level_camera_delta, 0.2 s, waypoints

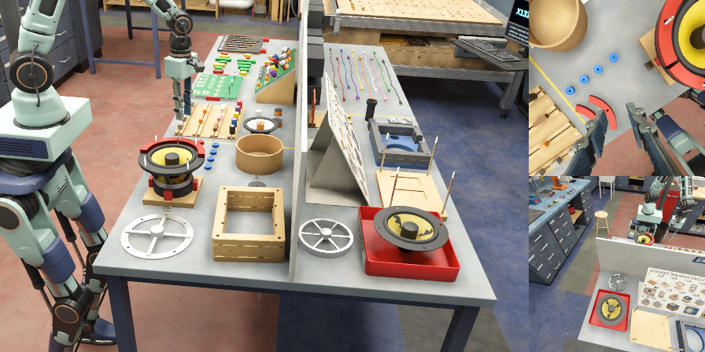R -229 652 1434, 0 100 0, -43 0 -90, 34. Base. Camera 831, 2 53 85, 100 -4 0

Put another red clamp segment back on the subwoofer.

R486542537501483500500 B500500500
